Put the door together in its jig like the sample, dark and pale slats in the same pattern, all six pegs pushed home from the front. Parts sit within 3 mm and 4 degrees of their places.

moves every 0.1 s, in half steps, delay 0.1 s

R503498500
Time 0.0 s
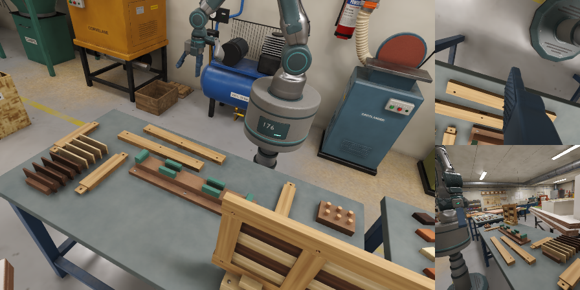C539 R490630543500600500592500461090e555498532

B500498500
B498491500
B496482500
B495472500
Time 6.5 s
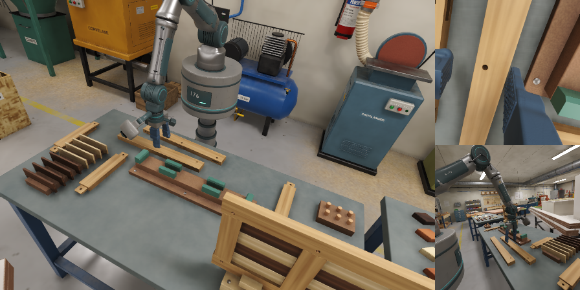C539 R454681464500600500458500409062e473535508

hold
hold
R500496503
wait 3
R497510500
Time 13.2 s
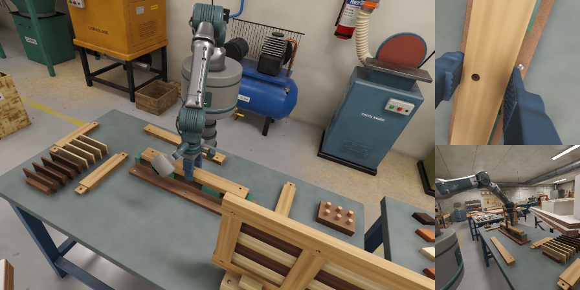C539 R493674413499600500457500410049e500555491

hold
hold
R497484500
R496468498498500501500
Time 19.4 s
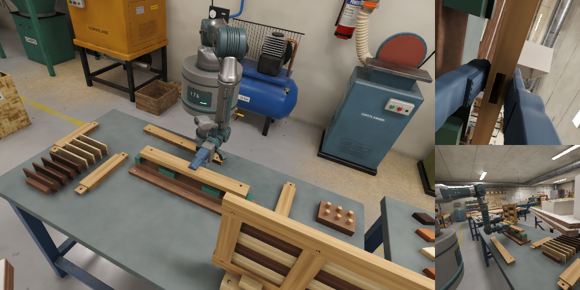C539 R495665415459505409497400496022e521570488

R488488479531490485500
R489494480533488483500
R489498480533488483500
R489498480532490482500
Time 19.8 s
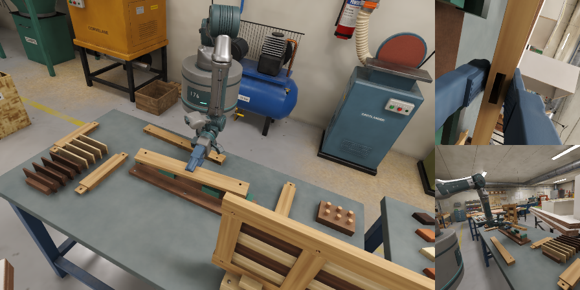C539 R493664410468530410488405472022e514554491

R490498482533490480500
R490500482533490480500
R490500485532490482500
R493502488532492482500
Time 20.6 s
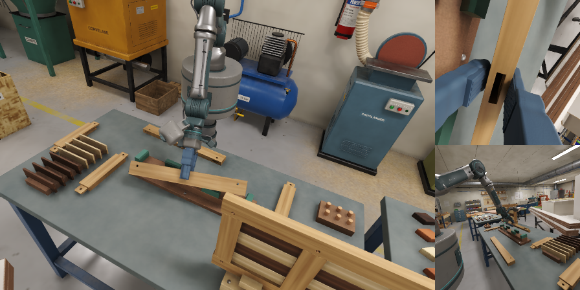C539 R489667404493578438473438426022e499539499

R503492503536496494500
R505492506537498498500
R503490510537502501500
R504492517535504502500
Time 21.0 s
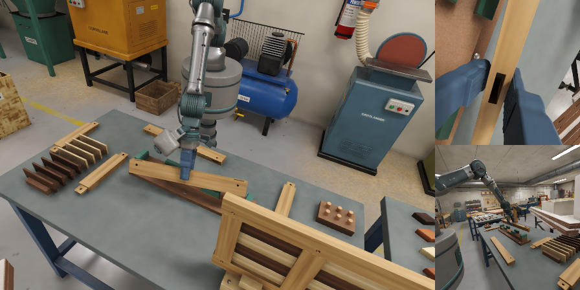C539 R490666404495592462473462412022e499540498

R506492526536508499500
R507494533534512498500
R512498540533514493500
R516502541531514490500
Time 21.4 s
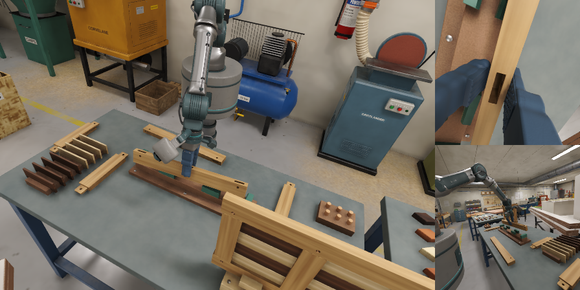C539 R491665410494599487465486408022e500545495

R515506534522512489500
R513512525515510493500
R507508515507506496500
R504500507503502497500
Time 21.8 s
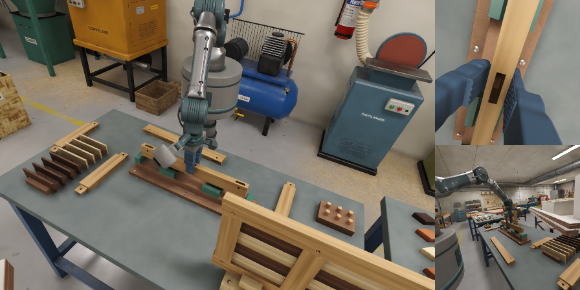C539 R494668415499600499458499409022e500548494

hold
hold
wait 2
R497498503
hold
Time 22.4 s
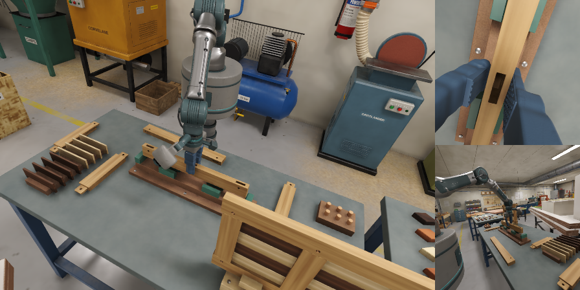C539 R494668416500600500458500409022e500549494

hold
R500494503
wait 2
R500498503
R500502503
R498506504
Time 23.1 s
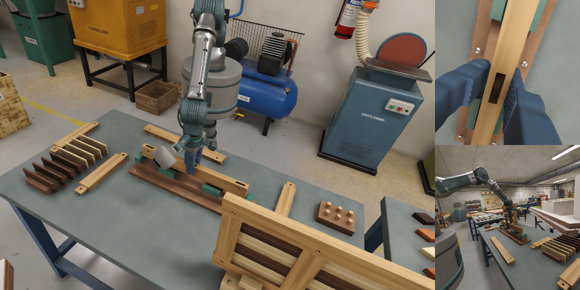C539 R494668415500600500458500409022e500549493

R498506504
R498506504
R500506503
R500506503
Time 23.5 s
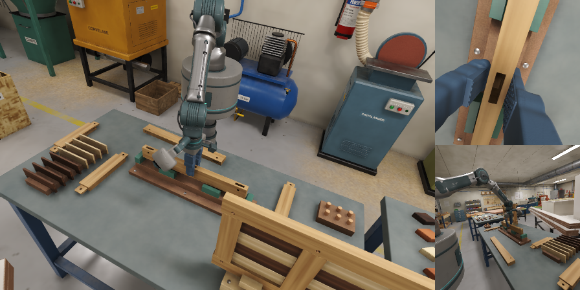C539 R494671416500600500458500409022e500550493

R500506503
R500508503
R500508503
R500508503
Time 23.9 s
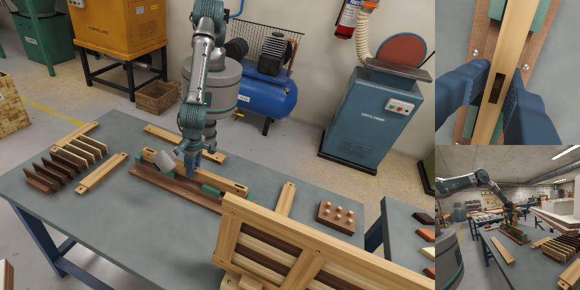C539 R494673416500600499458500409022e500552492

R500508503
R500508503
R501512502
R500496503500500500500
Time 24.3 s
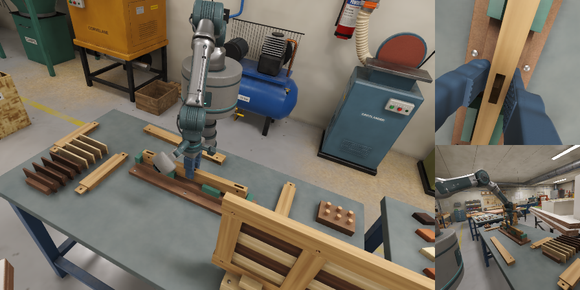C539 R494675416500600500458500409022e500554491

hold
hold
hold
hold
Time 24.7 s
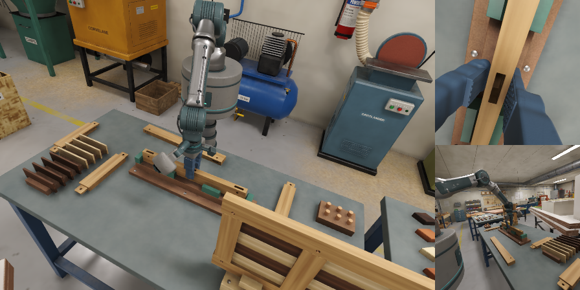C539 R494675416500600499458499409022e500553492

hold
R500496503
R500500503501500502500
R500504503
R500506503
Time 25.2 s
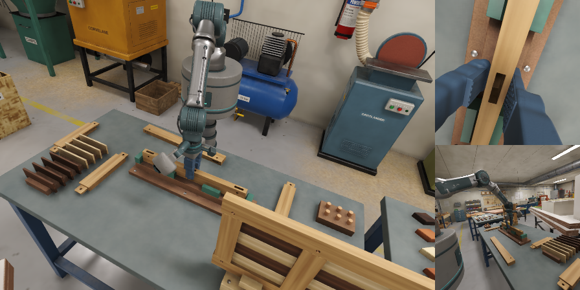C539 R494676416499600500458500409022e500554492

R500508503
R500506503
hold
hold
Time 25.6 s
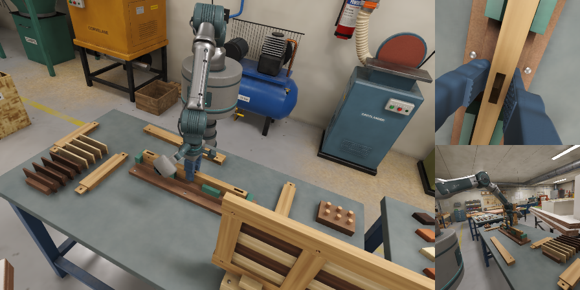C539 R494677416499600500458500409022e500555491

R500500503499500498510
R500500503499500498508
hold
hold
R500494503
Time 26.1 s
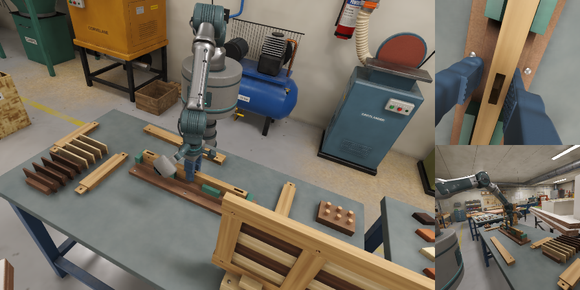C539 R494678416499600500458500409030e500555491

R498476501
R497458500
R490442503501498502500
R478436511501496504530
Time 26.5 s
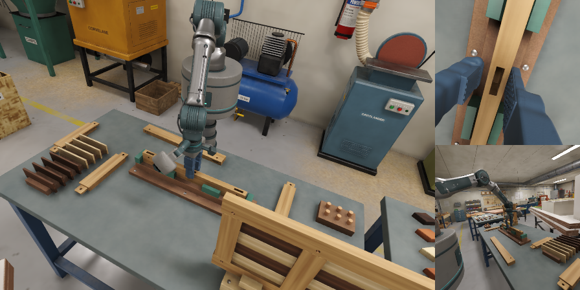C539 R493671415499600500458500409030e500551493

R448448525502488509500
R415464539506482513500
R398478545507480515500
R396484547510482515500
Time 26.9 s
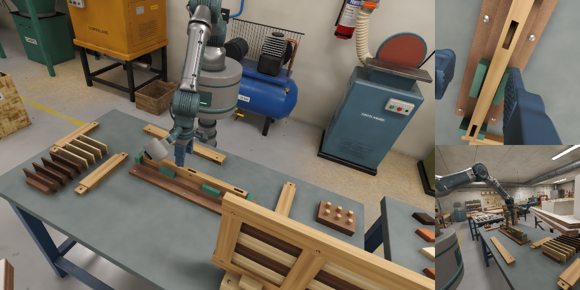C539 R480663421492600502467499406060e497544496

R399490550509484514500
R399494550509486514500
R399494550509486514500
R400496551509484514500
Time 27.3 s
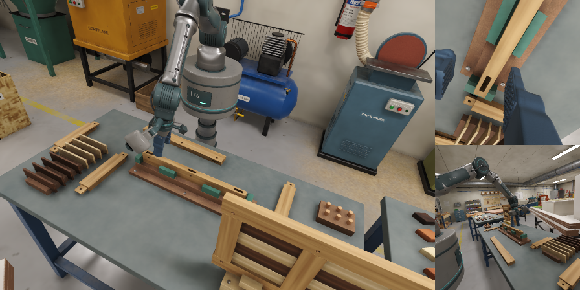C539 R456661432481598507479503402060e486540500

R402498554510484512500
R402502557510484512500
R402504557509484511500
R405508558510486510500
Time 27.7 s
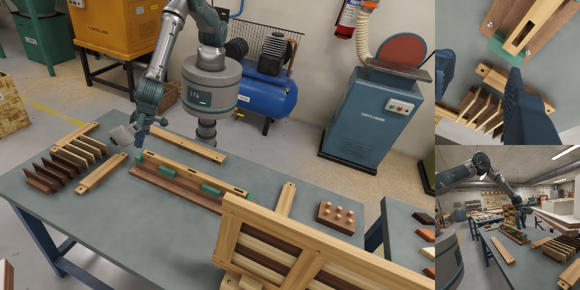C539 R435662443472595511491509401060e478538504

R407508561510486510500
R407510561510484510500
R410510561510484510500
R416510559511486507500
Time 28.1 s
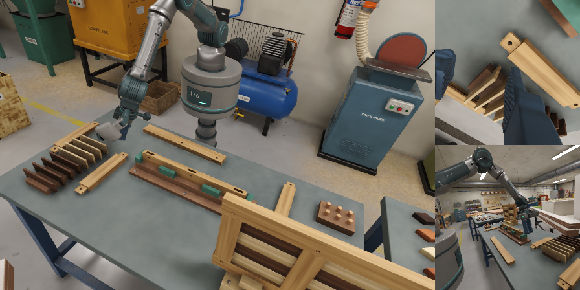C539 R415665455465592514501516401060e468539507

R431506549508488506500
R452504537507492505500
R477500519
R494498508501498502500
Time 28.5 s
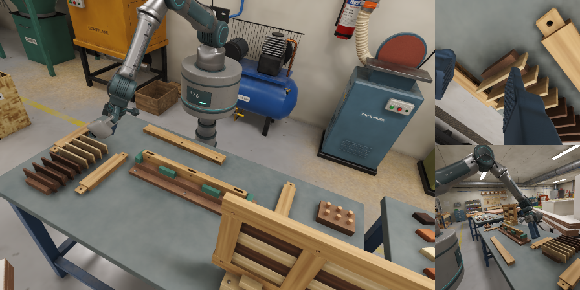C539 R404666463461591517507521402060e463539510

R501498502
hold
hold
hold
R503496500
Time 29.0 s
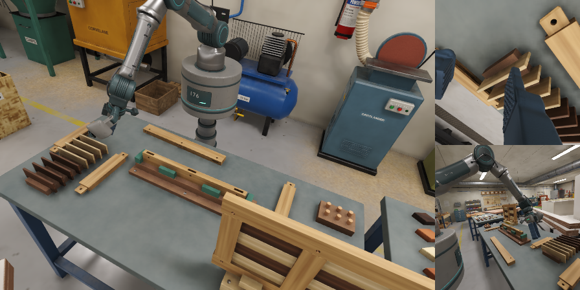C539 R404666463461591516508521403060e463539510

R504496499
hold
hold
hold
R491496505502492496500
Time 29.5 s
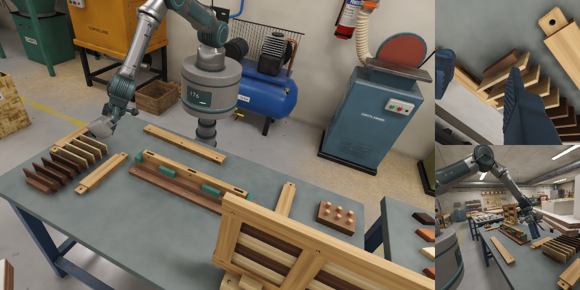C539 R404666463461591516508521403060e463539510

R479492509504484492500
R466488515503476487500
R461488516503472485500
R457486517503468485500
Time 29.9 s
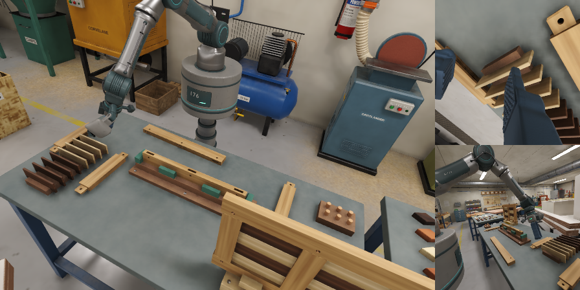C539 R400665464464592514519522404060e460539512

R454486517501468486500
R456484518501468486500
R458486519501468486500
R458486519500466487500
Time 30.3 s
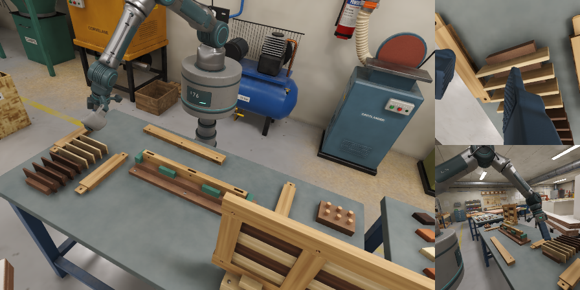C539 R389663468473596508546520413060e451538519

R460488520501466489500
R461486522501466489500
R462488523500466487500
R462488523500466487500
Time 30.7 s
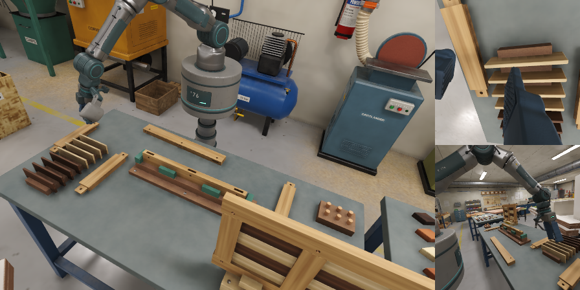C539 R381660472481598503567515428060e444538524

R462488526500466487500
R462488526498464488500
R463488528497464487500
R464488529497464487500
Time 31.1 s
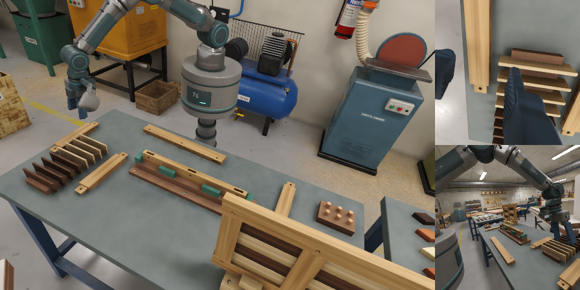C539 R372659478490599498585508448060e438541530

R464486529495464488500
R467486530494464487500
R469488531494464487500
R470490533493464488500
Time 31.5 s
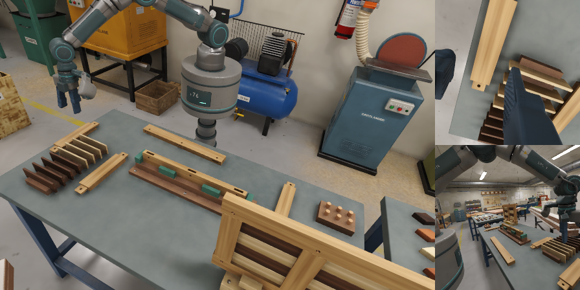C539 R365657483500600494595499468060e432544534

R473490533493464488500
R474488534493464488500
R475488533490464488500
R477488535490464488500
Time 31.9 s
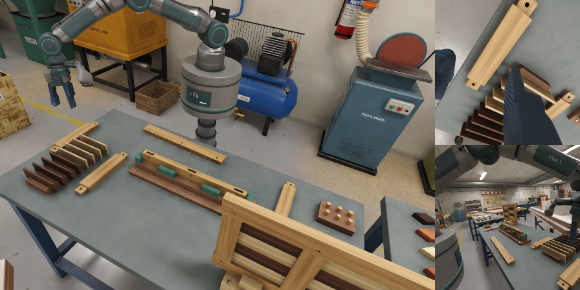C539 R358655490511599491599488495060e426550539

R478490536488466489500
R481490537488466489500
R482488538487464490500
R482490538488464492500
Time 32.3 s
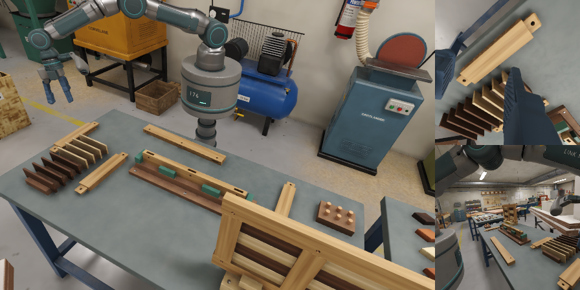C539 R353653497523596487595480522060e419559544

R485490538486466493500
R491490539485466491500
R492488540485468491500
R495490535488474495500
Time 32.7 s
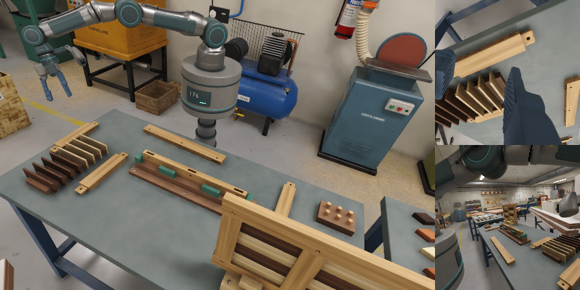C539 R349651506534593484583478551060e413573551

R500492526492482496500
R504494515496490498500
hold
hold
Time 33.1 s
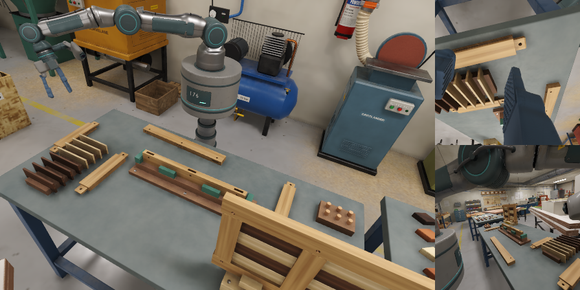C539 R348650510539591484576479562060e411578552

hold
hold
R507496502
R510496502
hold
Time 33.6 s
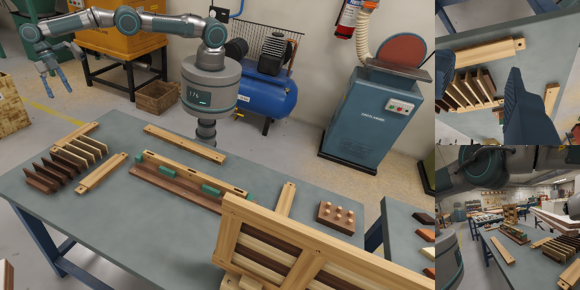C539 R348650510539591484576479561060e411577552

hold
hold
R508506491501508502500
R510514481504518505500
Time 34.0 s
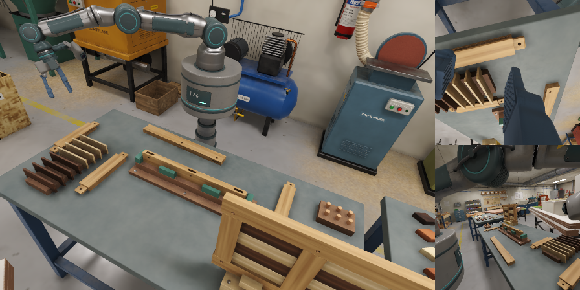C539 R348650510539591484576479561060e412575552

R513522469505526506500
R515526464506532508500
R516530463506536508500
R518530462506536511500
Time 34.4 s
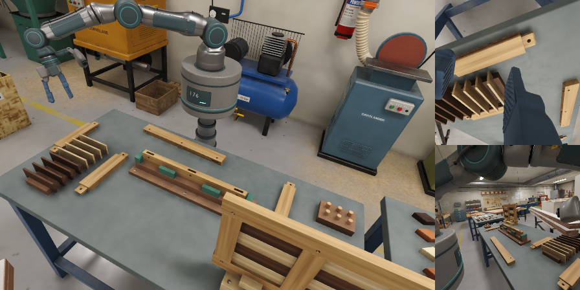C539 R350656503531593480588480543060e415566549

R521530462506536511500
R520528465506536511500
R520528465503536510500
R522528467503536510500
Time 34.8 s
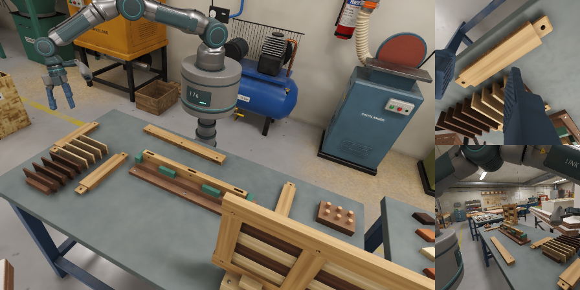C539 R354664495518596478597485517060e419558545

R523528468503536510500
R524528470502534512500
R526528471502534512500
R524528472502536512500
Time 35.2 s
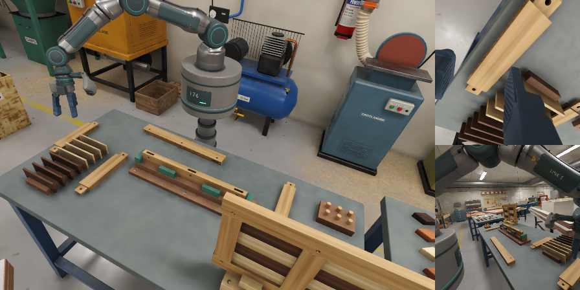C539 R358670488505597477599493491060e424553540

R522528474499536511500
R519526479498534510500
R516524484497526505500
R510522490498518504500
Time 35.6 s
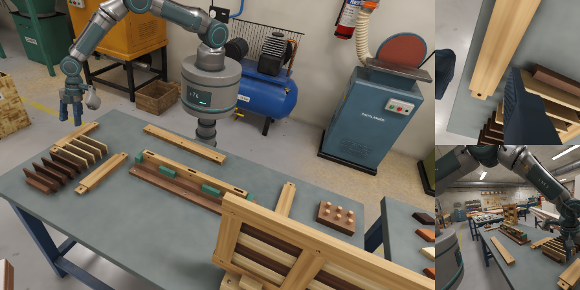C539 R362677483492597477594500466060e427551536

R506514495497510503500
hold
hold
hold
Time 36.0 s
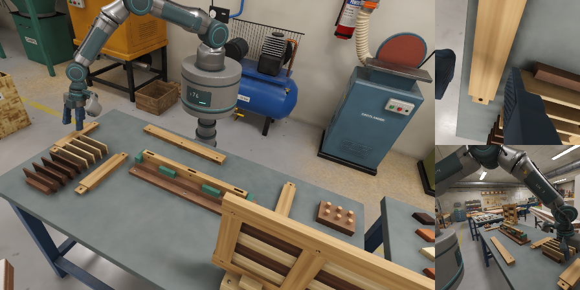C539 R363680481489596476592500460060e428552535

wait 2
R501496502
R500496500
R500498500
hold
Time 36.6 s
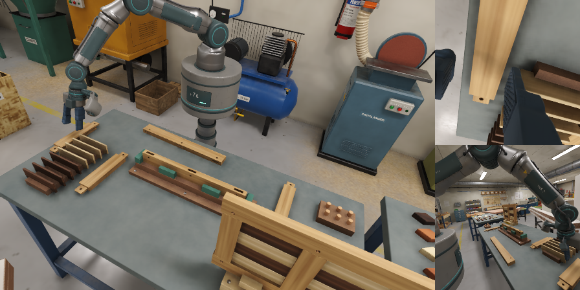C539 R362680481490596476592500460060e427552535

hold
R503496500501500502500
R503506500
R503524500
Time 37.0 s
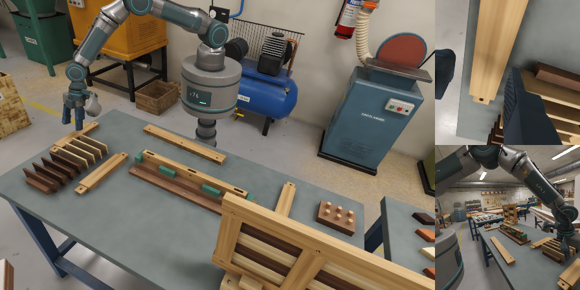C539 R363680481489597476592501460060e427553534

R501540502
R501548502
R501542502500500500500
R500530503
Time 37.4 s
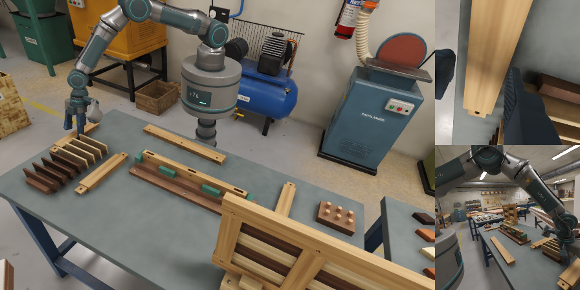C539 R362690481490597477592500461060e425560533

R498516504
hold
hold
hold
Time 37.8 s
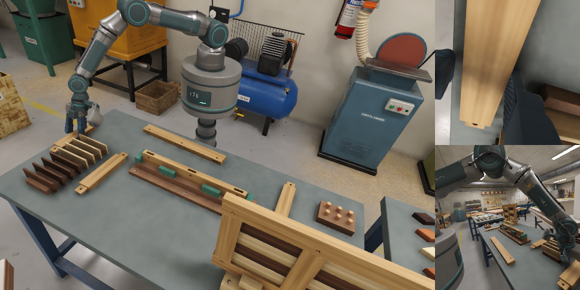C539 R362693482489597476592500460060e424562533

R503496500500500500480
hold
hold
hold
hold
